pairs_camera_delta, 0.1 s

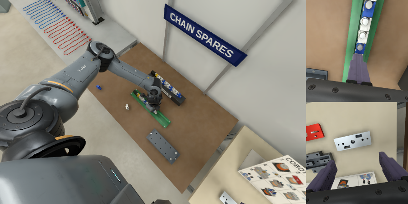R 464 535 580, 0 36 93, -68 -68 27, 94. L 5 51 892, 0 37 93, 72 -65 26, 0. Base. Head 47 69. Camera 921, 0 -36 -93

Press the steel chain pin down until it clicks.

R: position x=+0 y=+0 z=+0 | L: position x=-4 y=-3 z=-5 rotation rx=+0.3 ry=-1.3 rz=-3.1 grip=+38 | base forward=+0 left=+0 turn_left=+0.0
